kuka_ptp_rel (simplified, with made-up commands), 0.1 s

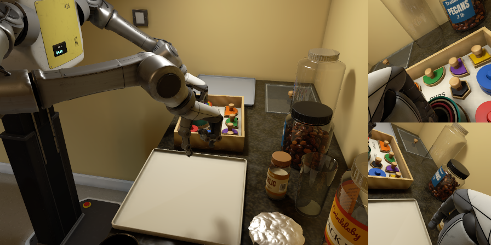R joints 51 70 -48 103 86 -54 -5, 677 -329 163, 0 0 -100, 71 71 0, 33, tips 13 17 134, 16 85 135, 7 47 80, -11 43 71. L joints 47 29 -64 115 18 -107 95, 592 65 69, 0 0 -100, -94 -34 0, 0, tips 22 -48 87, 18 -52 135, 6 -47 81, -10 -44 72. Torso joints 864. Base. Camera 783 -948 573, -20 85 -48, 97 22 -1

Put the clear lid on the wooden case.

R: GRIP(33.2)
L: PTP_REL {A1 -0.01, A2 -0.07, A3 -0.23, A4 -0.21, A5 -0.09, A6 0.20, A7 0.14}
